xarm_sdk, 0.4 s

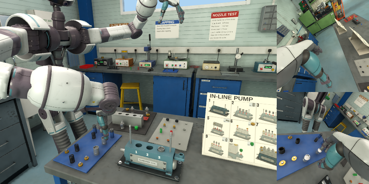R 455 -234 106, 1 0 -100, -64 77 -1, 47, tips 21 24 153, 34 92 155, 9 91 154. L 635 370 637, -1 0 -100, -96 -27 1, 119, tips 21 14 152, 30 -130 154, 6 -130 154. Base. Camera 873 -817 540, -36 88 -32, 93 37 -3
right.set_servo_cartesian([455.5, -234.4, 105.9, -179.6, 0.7, -140.0])
right.set_gripper_position(335)
right.move_thumb(21.0, 24.4, 152.9)
right.move_index(33.9, 91.8, 154.8)
right.move_middle(8.6, 91.5, 154.3)
left.set_servo_cartesian([635.4, 370.4, 637.0, 179.5, 0.1, -74.2])
left.set_gripper_position(850)
left.move_thumb(21.5, 13.6, 151.9)
left.move_index(29.9, -129.6, 153.6)
left.move_middle(5.8, -130.1, 154.5)
base.move(0.0, 0.0, 0.0)

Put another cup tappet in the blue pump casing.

right.set_servo_cartesian([427.9, -279.3, 85.1, -179.6, 0.2, -134.9])
right.set_gripper_position(337)
right.move_thumb(21.0, 24.1, 152.9)
right.move_index(33.9, 92.0, 154.8)
left.set_servo_cartesian([635.3, 370.3, 637.8, 179.6, 0.2, -74.2])
base.move(0.0, -0.1, 0.0)
